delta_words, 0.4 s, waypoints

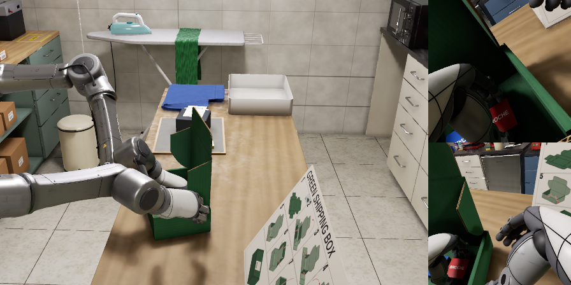R -85 665 973, -18 74 64, 98 11 15, 69, tips 12 8 134, 25 93 135, 6 93 135, -11 94 132. L -99 774 1102, 0 100 0, -96 0 -27, 45, tips 13 -19 134, 25 -80 135, 7 -80 135, -11 -80 132. Base. Camera 792, 0 44 90, 100 -1 0

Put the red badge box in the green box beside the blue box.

R right 0 tipaway 0 open 1t500500500i500500500m500500500r500500500 L right 0 open 8t500505500i500495500m500495500r500496500 B500500500
